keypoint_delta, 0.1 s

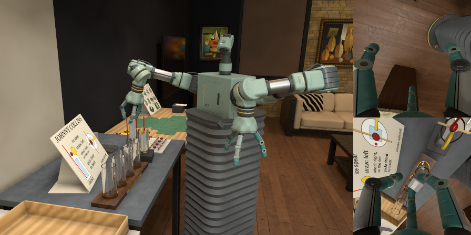R -232 385 1386, -25 97 7, 94 26 -22, 35, tips 0 -31 147, 20 10 149, -20 10 150. L 247 398 961, 0 100 0, -54 0 84, 142, tips 0 82 147, 71 -41 147, -71 -41 147. Base. Camera 670, 0 26 97, 100 -1 0

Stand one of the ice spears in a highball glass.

R508499491513504494485496502i494499498m506498497 L500500501 B500500500
